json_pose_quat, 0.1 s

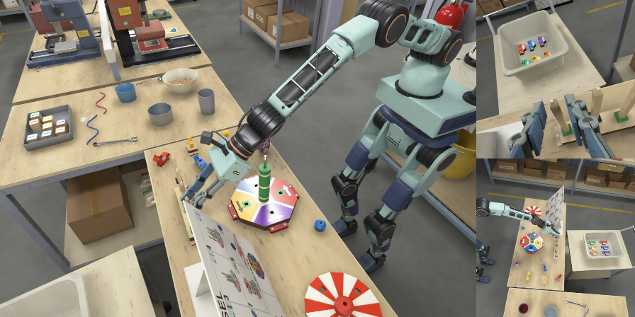R 873 132 153, 73 -1 -69, -1 -100 0, 30. Base. Camera 915 628 743, -24 -69 -68, -93 36 -3
{"arm": {"position": [0.873, 0.132, 0.153], "rotation": [0.001, 0.918, -0.006, 0.396], "gripper": 0.030}, "base": [0.000, 0.000, 0.000]}

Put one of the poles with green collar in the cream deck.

{"arm": {"position": [0.876, 0.132, 0.150], "rotation": [0.000, 0.917, -0.005, 0.398], "gripper": 0.000}}
